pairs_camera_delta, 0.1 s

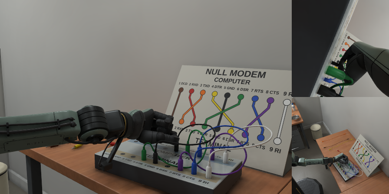R 93 115 792, 96 26 4, 1 -21 98, 0, tips 21 49 129, 25 63 131, 8 52 82, -13 49 73. Base. Camera 326, 0 -99 -17

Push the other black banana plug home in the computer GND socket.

position x=+0 y=+3 z=+1 rotation rx=-0.3 ry=-0.2 rz=+0.4 thumb thumb_x=+3 thumb_y=+11 thumb_z=-7 index index_x=+3 index_y=-11 index_z=-8 middle middle_x=+0 middle_y=+0 middle_z=+1 ring ring_x=+1 ring_y=+0 ring_z=+0 | base forward=+0 left=+0 turn_left=+0.0
